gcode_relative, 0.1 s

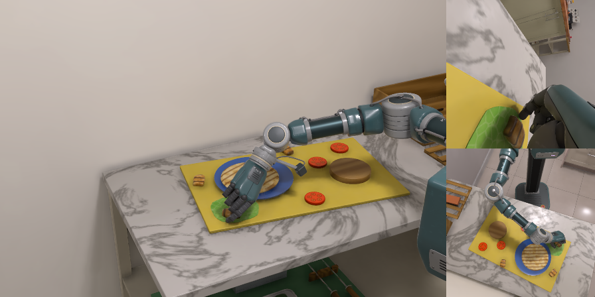R 622 76 24, 47 33 -82, -57 82 1, 33, tips 14 14 125, 15 79 126, 6 43 74, -10 40 66, -21 39 60. Base. Camera -252 973 920, 62 -61 -49, -71 -70 -1

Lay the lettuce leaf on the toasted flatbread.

G91 G1 X0.0 Y0.0 Z0.0 A0.0 B0.0 C0.0 S29.9
M100 (thumb) -0.2 3.1 -0.1
M100 (index) -0.2 -3.8 0.0
